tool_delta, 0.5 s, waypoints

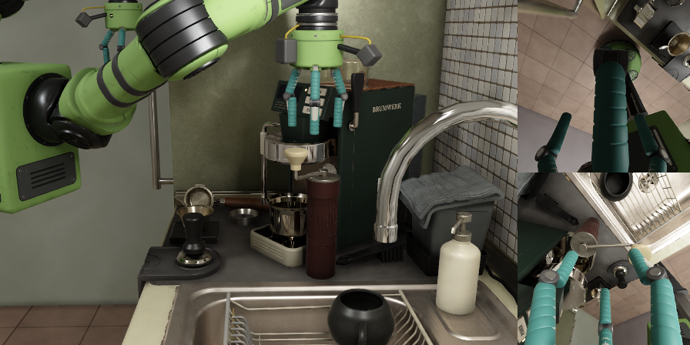R 89 158 873, 0 100 0, -11 0 -99, 71. L -299 105 1275, 0 100 0, 90 0 -44, 102. Camera 439, 0 26 96, 100 0 0

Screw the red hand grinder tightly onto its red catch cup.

R498506495500500500500 L501501501
